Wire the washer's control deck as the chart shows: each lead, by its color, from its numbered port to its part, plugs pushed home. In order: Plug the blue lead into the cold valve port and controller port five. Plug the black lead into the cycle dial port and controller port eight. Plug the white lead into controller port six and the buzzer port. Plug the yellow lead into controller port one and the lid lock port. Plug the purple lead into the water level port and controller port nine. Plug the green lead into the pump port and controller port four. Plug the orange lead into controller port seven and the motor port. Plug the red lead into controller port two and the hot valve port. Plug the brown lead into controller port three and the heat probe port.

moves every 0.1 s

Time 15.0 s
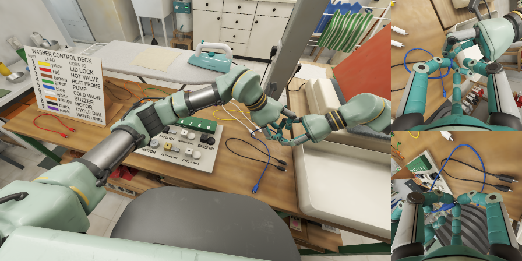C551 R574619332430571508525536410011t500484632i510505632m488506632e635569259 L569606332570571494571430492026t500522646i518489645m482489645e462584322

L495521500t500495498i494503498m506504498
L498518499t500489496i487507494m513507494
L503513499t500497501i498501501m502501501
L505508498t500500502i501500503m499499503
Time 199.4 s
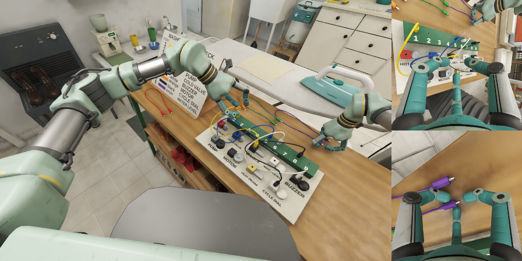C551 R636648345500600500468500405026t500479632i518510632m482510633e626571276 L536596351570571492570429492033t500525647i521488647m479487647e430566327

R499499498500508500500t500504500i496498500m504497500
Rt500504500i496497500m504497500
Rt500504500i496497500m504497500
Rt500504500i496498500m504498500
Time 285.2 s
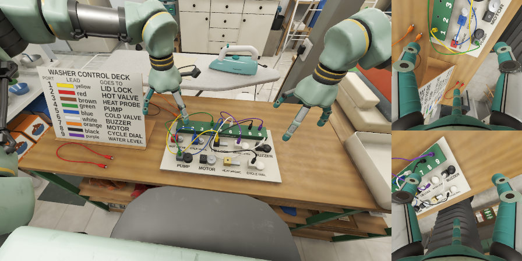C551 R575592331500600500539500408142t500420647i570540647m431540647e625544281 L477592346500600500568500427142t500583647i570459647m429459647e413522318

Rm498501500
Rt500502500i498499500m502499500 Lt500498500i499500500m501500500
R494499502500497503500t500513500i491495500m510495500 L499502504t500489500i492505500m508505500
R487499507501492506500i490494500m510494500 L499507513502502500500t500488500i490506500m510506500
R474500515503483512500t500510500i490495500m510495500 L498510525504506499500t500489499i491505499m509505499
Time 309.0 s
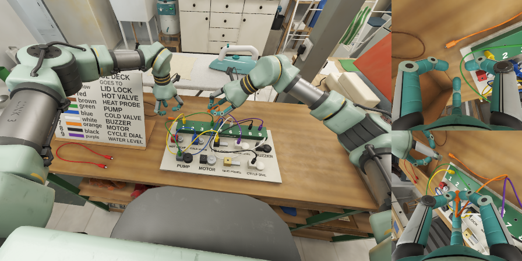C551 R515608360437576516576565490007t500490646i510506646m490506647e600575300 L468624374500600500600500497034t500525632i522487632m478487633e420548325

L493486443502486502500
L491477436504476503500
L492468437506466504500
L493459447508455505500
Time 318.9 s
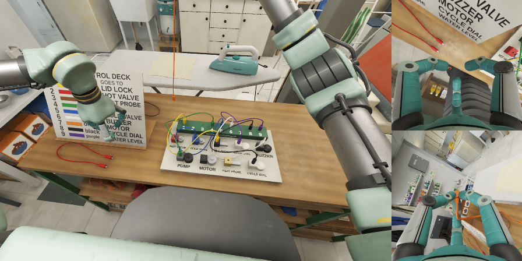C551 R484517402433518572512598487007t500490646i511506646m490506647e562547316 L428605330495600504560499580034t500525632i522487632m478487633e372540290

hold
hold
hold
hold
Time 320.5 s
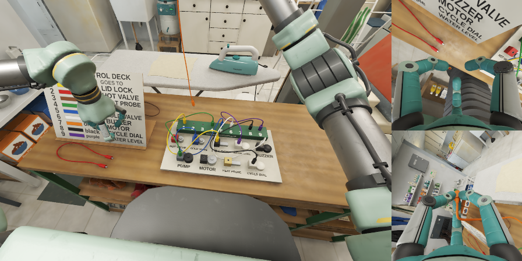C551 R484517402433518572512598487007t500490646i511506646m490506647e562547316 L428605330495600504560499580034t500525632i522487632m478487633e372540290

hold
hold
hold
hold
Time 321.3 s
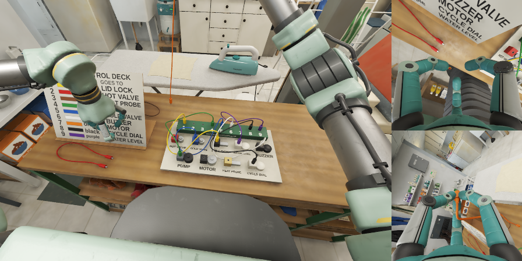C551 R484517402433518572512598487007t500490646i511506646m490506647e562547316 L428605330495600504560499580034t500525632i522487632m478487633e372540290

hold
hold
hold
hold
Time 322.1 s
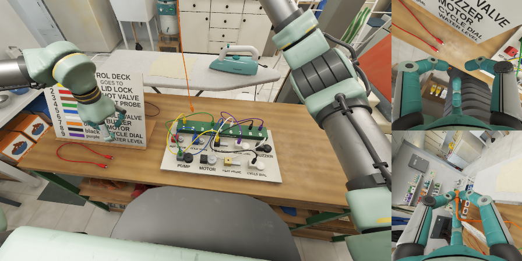C551 R484517402433518572512598487007t500490646i511506646m490506647e562547316 L428605330495600504560499580034t500525632i522487632m478487633e372540290

hold
hold
hold
hold
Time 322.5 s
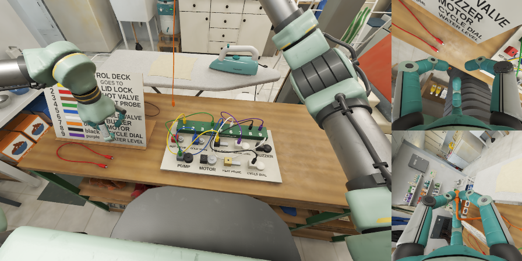C551 R484517402433518572512598487007t500490646i511506646m490506647e562547316 L428605330495600504560499580034t500525632i522487632m478487633e372540290

hold
hold
hold
hold
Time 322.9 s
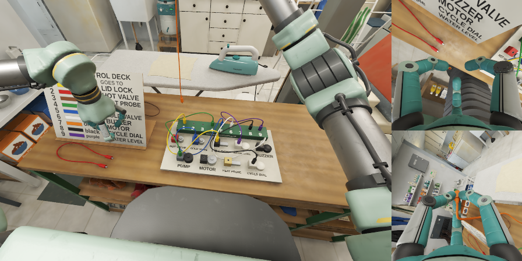C551 R484517402433518572512598487007t500490646i511506646m490506647e562547316 L428605330495600504560499580034t500525632i522487632m478487633e372540290

hold
hold
hold
hold
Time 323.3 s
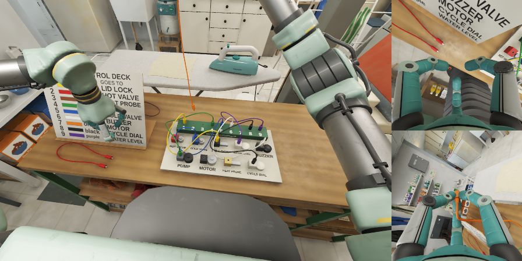C551 R484517402433518572512598487007t500490646i511506646m490506647e562547316 L428605330495600504560499580034t500525632i522487632m478487633e372540290

hold
hold
hold
hold
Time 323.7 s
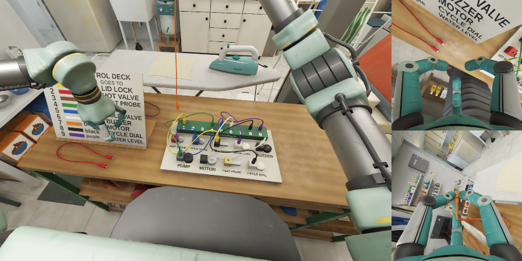C551 R484517402433518572512598487007t500490646i511506646m490506647e562547316 L428605330495600504560499580034t500525632i522487632m478487633e372540290

hold
hold
hold
hold
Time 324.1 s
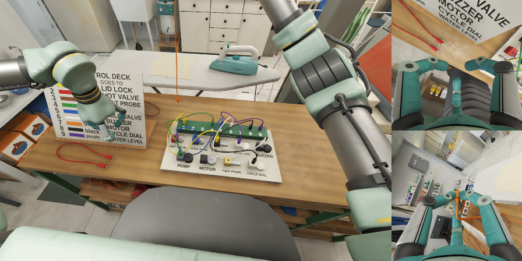C551 R484517402433518572512598487007t500490646i511506646m490506647e562547316 L428605330495600504560499580034t500525632i522487632m478487633e372540290

hold
hold
hold
hold
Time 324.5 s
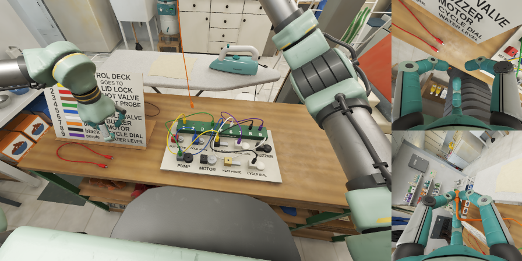C551 R484517402433518572512598487007t500490646i511506646m490506647e562547316 L428605330495600504560499580034t500525632i522487632m478487633e372540290

hold
hold
hold
hold
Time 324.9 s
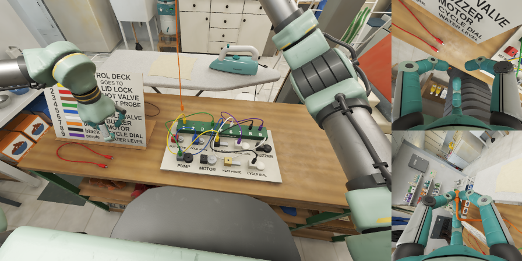C551 R484517402433518572512598487007t500490646i511506646m490506647e562547316 L428605330495600504560499580034t500525632i522487632m478487633e372540290

hold
hold
hold
hold
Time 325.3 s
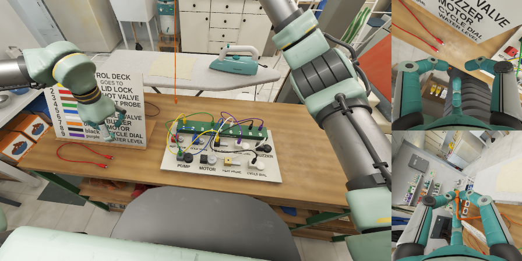C551 R484517402433518572512598487007t500490646i511506646m490506647e562547316 L428605330495600504560499580034t500525632i522487632m478487633e372540290

hold
hold
hold
hold
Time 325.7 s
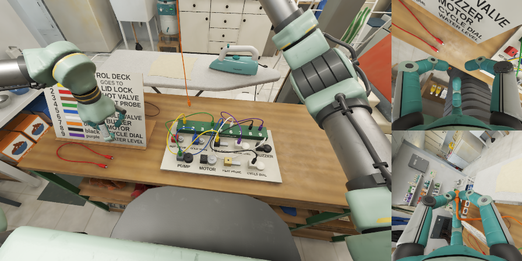C551 R484517402433518572512598487007t500490646i511506646m490506647e562547316 L428605330495600504560499580034t500525632i522487632m478487633e372540290

hold
hold
hold
hold
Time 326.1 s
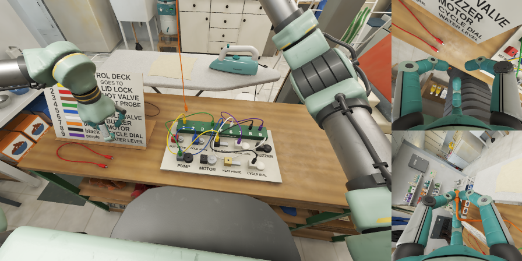C551 R484517402433518572512598487007t500490646i511506646m490506647e562547316 L428605330495600504560499580034t500525632i522487632m478487633e372540290

hold
hold
hold
hold
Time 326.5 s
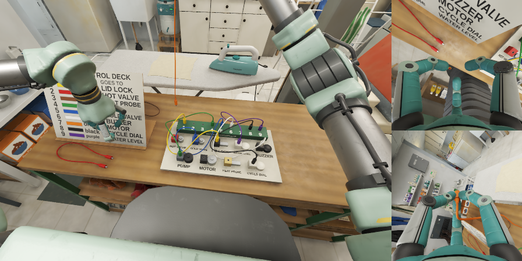C551 R484517402433518572512598487007t500490646i511506646m490506647e562547316 L428605330495600504560499580034t500525632i522487632m478487633e372540290

hold
hold
hold
hold
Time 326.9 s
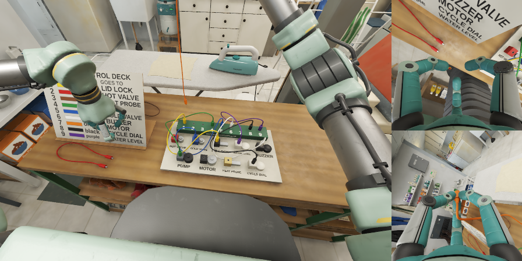C551 R484517402433518572512598487007t500490646i511506646m490506647e562547316 L428605330495600504560499580034t500525632i522487632m478487633e372540290

hold
hold
hold
R502505498499500500500
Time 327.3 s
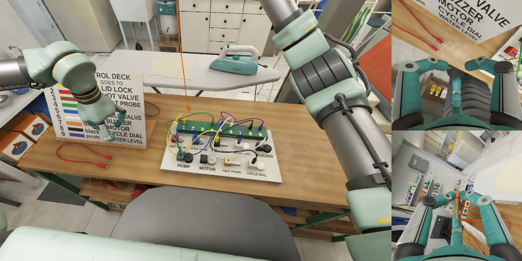C551 R484517402433518572512598487007t500490646i511506646m490506647e562547316 L428605330495600504560499580034t500525632i522487632m478487633e372540290

R502513498498500499500
R502527498496500497500
R501538498495500496500
R501547498494500495500
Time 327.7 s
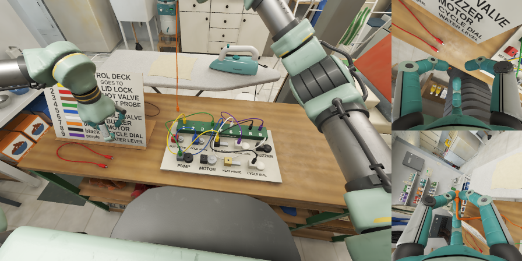C551 R484527402434523571516597483007t500490646i511506646m490506647e563550316 L428605330495600504560499580034t500525632i522487632m478487633e372540290

R501552498493499494500
R504552494493498493500
R508552489493497492500
R517549478494495490500
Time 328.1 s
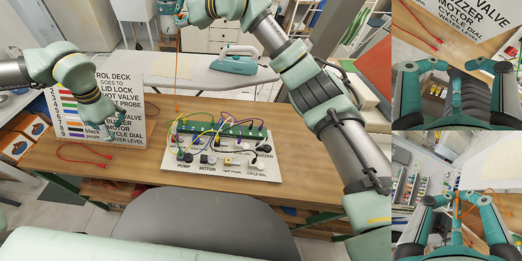C551 R485546400435534568524594476007t500490646i511506646m490506647e567557316 L428605330495600504560499580034t500525632i522487632m478487633e372540290

R525546469494492489500
R532543461494489488500e540518489
R535542456494487488500e543517486
R536542454494485488500e542517484
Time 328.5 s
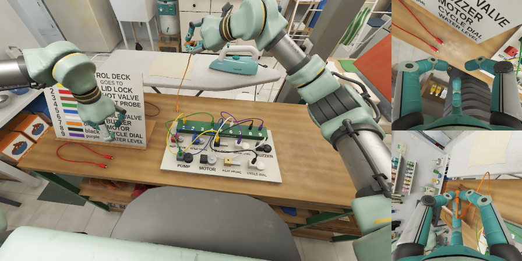C551 R495561388433547557539588474007t500490646i511506646m490506647e580564312 L428605330495600504560499580034t500525632i522487632m478487633e371540290

R537542453494484488500
R537543453494484489500 L501499500
R537542453494484490500 L504498501
R537542454494483491500 L513497507499502500500
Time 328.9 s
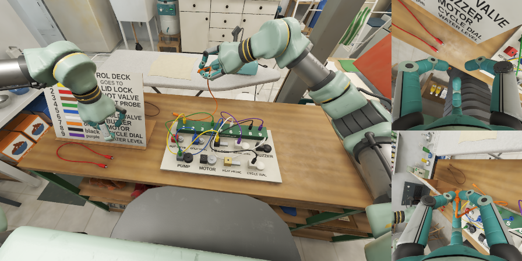C551 R507576372431559541555580477007t500490646i511506646m490506647e595569305 L428605331495600504560499580034t500525632i522487632m478487633e372540290

R537542454494483492500 L525494515499505500500
R538543454494482493500 L541492526499508500500
R538542454495482493500 L554490535499510499500
R537541456495482494500 L564488541498512499500
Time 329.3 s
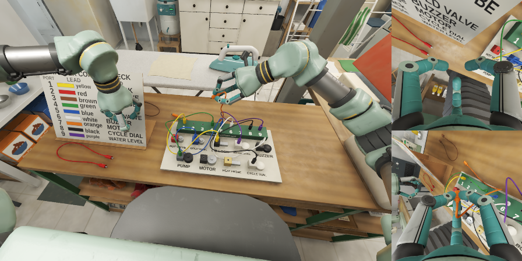C551 R520591357430567523565574484007t500490646i511506646m490506647e607573296 L442603340496600503567500574034t500525632i522487632m478487633e381537301

R534538458495483495500 L568487544498513498500
R527531466495487497500 L569487544499513498500
R519522475497490498500 L568487544499513498500
R510512485 L567487544499513498500
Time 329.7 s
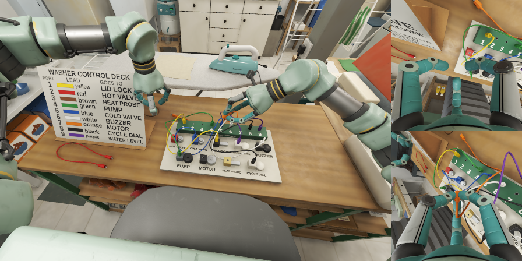C551 R528602346430570510570571491007t500490646i511506646m490506647e614577289 L464599355498600501577501563034t500525632i522487632m478487633e402534317

L564489543499513498500
L555495536500511498500
R500498499499500500500 L543502527500508499500
R499498499 L526508516501505499500
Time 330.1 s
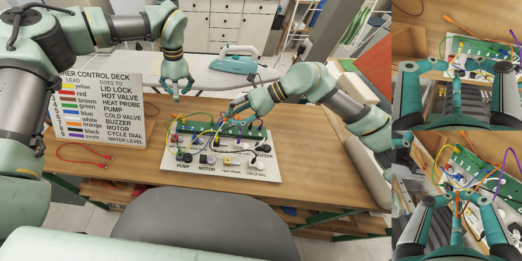C551 R529603344430571508570571492007t500490646i511506646m490506647e615577287 L483598367499600499584501553034t500525632i522487632m478487633e424533325

L512509507
L502507502
hold
L499500499
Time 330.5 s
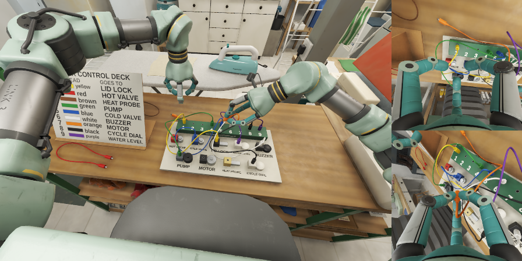C551 R529603344430571508570571491007t500490646i511506646m490506647e615577288 L485600369500600500585500552034t500525632i522487632m478487633e428535326

L499499499500500500500
hold
hold
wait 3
R498499499
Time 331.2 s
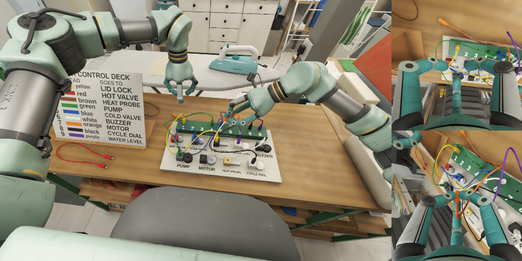C551 R529603344430571508570571491007t500490646i511506646m490506647e615577288 L485600369500600500585500552034t500525632i522487632m478487633e428535326

R497499499 L498498498
hold
hold
hold
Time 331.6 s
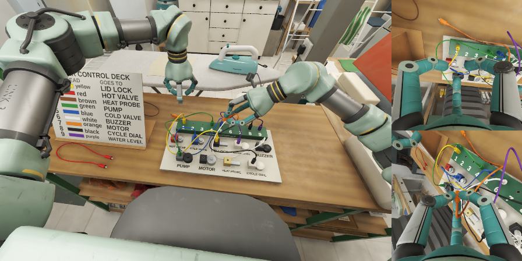C551 R528603345430571508570571491007t500490646i511506646m490506647e615577288 L484600369500600500585500552034t500525632i522487632m478487633e428535326

L499499499
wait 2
L496503502501500501500
L492509506501499502500
L484520514503498504500
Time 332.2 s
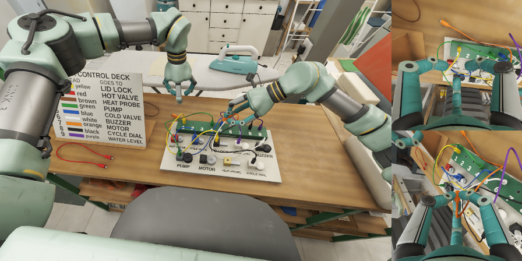C551 R528603345430571508570571491007t500490646i511506646m490506647e615577288 L483602370499600501585501553034t500525632i522487632m478487633e428535326

L477530521504497505500
L472538527505496507500
L470541529506496507500
L473540525505496507500
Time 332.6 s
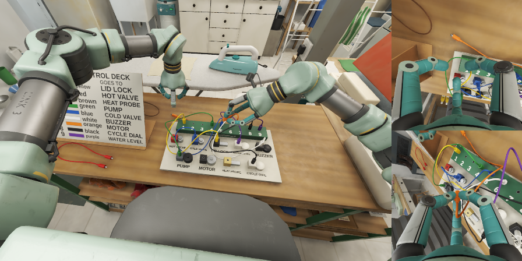C551 R528603345430571508570571491007t500490646i511506646m490506647e615577288 L474615379491599506582504556034t500525632i522487632m478487633e429542327

L479536519505497505500
L487528510
L493518504
L498509500
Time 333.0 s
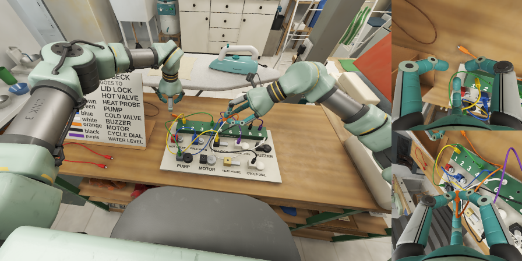C551 R528603344430571508570571491007t500490646i511506646m490506647e615577288 L469624383487599508581505558034t500525632i522487632m478487633e430548328

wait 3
L499499499
hold
hold
L498505501500502500500
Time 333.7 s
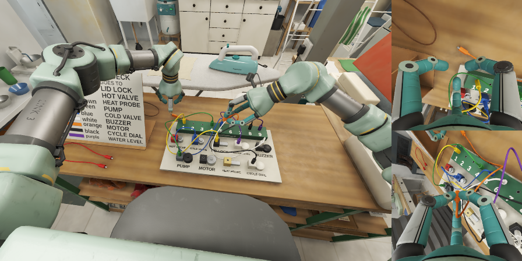C551 R528603345430571508570571491007t500490646i511506646m490506647e615577288 L469625384487599509581505558034t500525632i522487632m478487633e430549328

L498513504499503500500m501500499
L497526509499506499500t500498499i497502499m504502498
L496535512499508498500t500498500i498501500m502501500
L496539511499508498500t500498499i498501499m502501499
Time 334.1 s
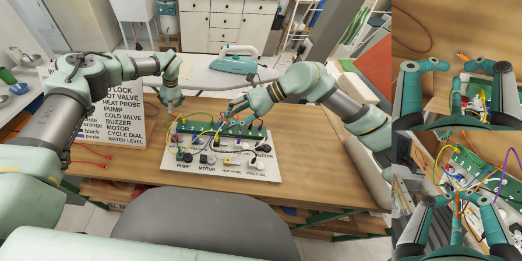C551 R528603345430571508570571491007t500490646i511506646m490506647e615577288 L468634387489599508585505552030t500523632i520488632m480488632e432554328

L496537508499507498500t500498501i499501501m501501501
L498531504t500499500i498501500m502501500
L499525501t500498501i498501501m502501501
L499517499t500496500i496502500m504502500
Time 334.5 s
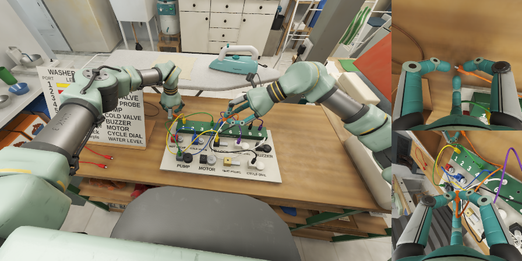C551 R528603344430571508570571491007t500490646i511506646m490506647e615577288 L468645389491599507587504548026t500521633i518489632m482490632e436563328

L499512498t500496500i496502500m504502500
Lt500496500i496503500m504503500
Lt500496500i496503500m504503500
L499500498t500496500i496503500m504503500
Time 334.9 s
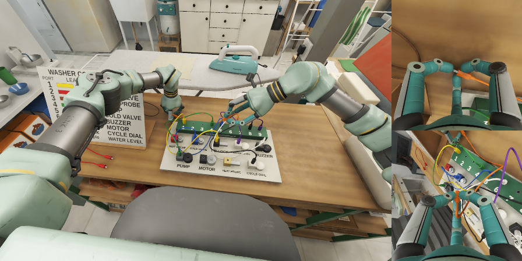C551 R528603344430571508570571491007t500490646i511506646m490506647e615577288 L468647389491599508587504548015t500516633i513493633m487492633e437565328

Lt500501500i496502500m499500500
Li498501500m499500500
Lt500498498i498501498m503502498
L500495498t500495497i495502496m506503496
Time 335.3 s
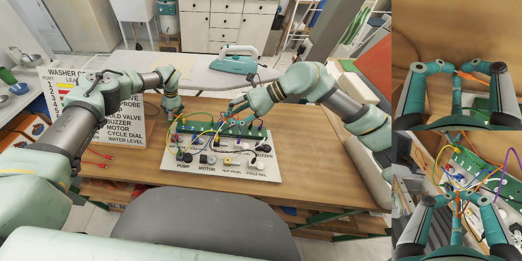C551 R528603345430571508570571491007t500490646i511506646m490506647e615577288 L468647389491599508587504548013t500516632i511494632m487493632e437565328

R500498500500500499500 L500489498t500494497i494503495m508504495
R502495502499501497500 L501474497t500496498i496502497m506504497
R505490504496503493500 L502460495500499498500i498501499
R511482510492508485500 L506446489499497493500
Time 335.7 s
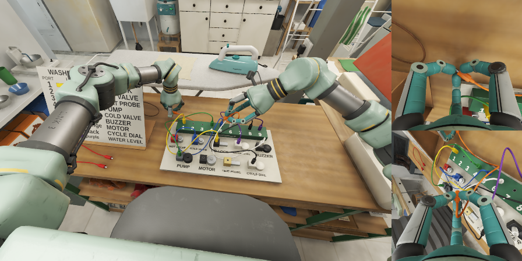C551 R529601346433574508573567488007t500490646i511506646m490506647e614575289 L468639388492599508587504549010t500515632i510495631m489493632e434561328

R518477516488513477500 L511438481498495488500m504504497
R524479522485519469500 L517432472497493483500
R527488525485522464500 L522430466495491480500t500496498i497502498m505505496
R528507526486524463500 L525433461493489477500i496502498
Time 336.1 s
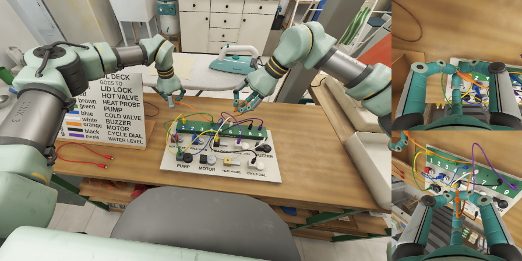C551 R538597353463593504586536463007t500490646i511506646m490506647e608557298 L475617380510599505582489556010t500515632i510495631m489493632e422549326

R527524525489523464500 L528441458492489475500
R524540520493520470500 L532459453490488471500t500495497
R518546515496515477500 L536479449488487468500
R511546508498509486500 L539500445485486466500
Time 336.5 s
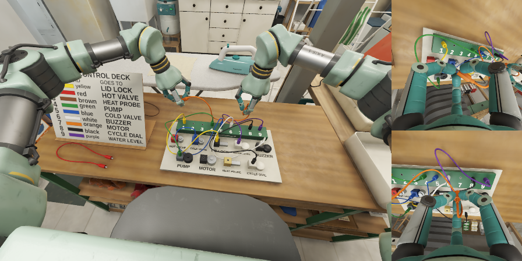C551 R547610360496600500581503442007t500490646i511506646m490506647e597550306 L487604364542591498567471569010t500515632i510495631m489493632e409549322

R505540503 L539512444484486467500
R502530500 L533516452486489472500
R500520498 L525513464489492479500m506506495
R500510498501500500500 L515507479493496487500
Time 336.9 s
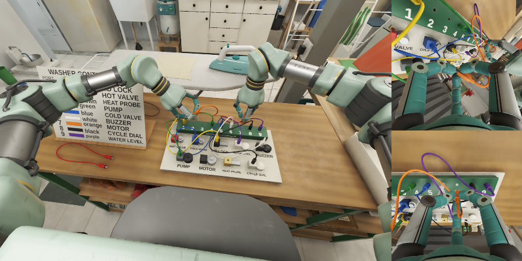C551 R548620361500600499580500440007t500490646i511506646m490506647e594556307 L498608349567574492548465581010t500515632i509495631m489493632e400566316

hold
hold
hold
hold
Li497501499
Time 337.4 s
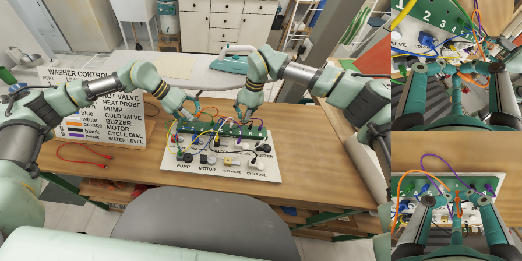C551 R548620361500600500580500440007t500490646i511506646m490506647e594557307 L499609348570571491546465582010t500515632i509495631m489493632e399569315

hold
hold
hold
hold
R501499499 L502500499
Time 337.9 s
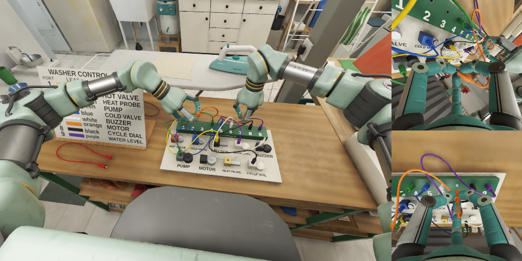C551 R548620361500600500580500440007t500490646i511506646m490506647e594557307 L499609348570571491546465582010t500515632i509495632m489493632e399569315

R502499499
hold
hold
hold
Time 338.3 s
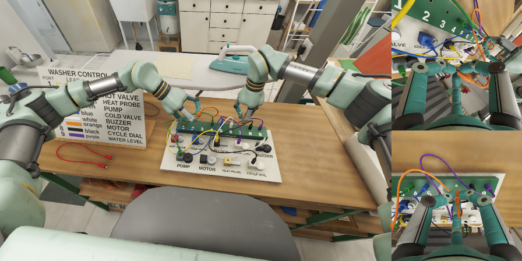C551 R548621361500600500580500440007t500490646i511506646m490506647e594557307 L500609348570571491546465582010t500515632i509495632m489493632e399570315

Lm505507494
hold
R500499498
R499502498
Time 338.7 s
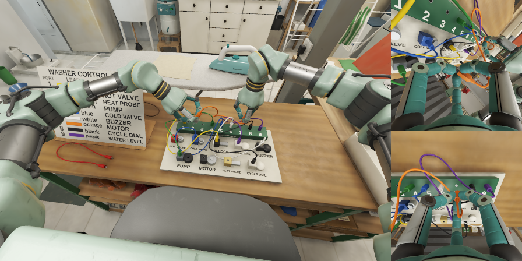C551 R548621361500600500580500440007t500490646i511506646m490506647e594557307 L500609348570571491546465582010t500515632i509495631m488493632e399570315

R499507498501500501500
R499514498
R499519498501500501500
R499520498501500501500e498519499 Li499501499
